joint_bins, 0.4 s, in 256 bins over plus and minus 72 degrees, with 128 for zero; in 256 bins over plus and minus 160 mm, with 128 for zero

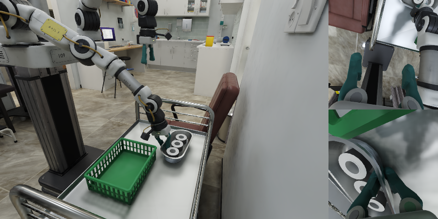R joints -17 110 -31 25 35 31 100, 619 -103 690, 32 -3 -95, -94 8 -32, 2. L joints -21 33 -3 96 2 51 17, 480 38 1018, 0 0 -100, 0 -100 0, 72. Torso joints 725. Camera 782 -628 1129, -28 85 -44, 94 33 3

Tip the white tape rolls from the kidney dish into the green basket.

128 127 128 130 128 127 127 0 128 128 128 128 128 128 128 255 128
